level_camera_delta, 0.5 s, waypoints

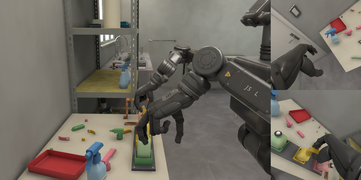R 41 370 1014, 0 100 0, -100 0 2, 13, tips 15 32 124, 24 59 125, 7 61 126, -10 42 56, -22 42 51. L 69 272 527, 0 100 0, 100 0 -2, 68, tips 15 -5 124, 24 -88 125, 6 -89 125, -10 -40 66, -22 -39 59. Base. Camera 564, 0 26 97, 100 0 0

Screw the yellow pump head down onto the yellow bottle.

R501501499501637500487t502514496i499493498m499492497r499501499l500501499 L499501499500500500501t500500500i500500500m500500500r500500499l500500500 B500500500
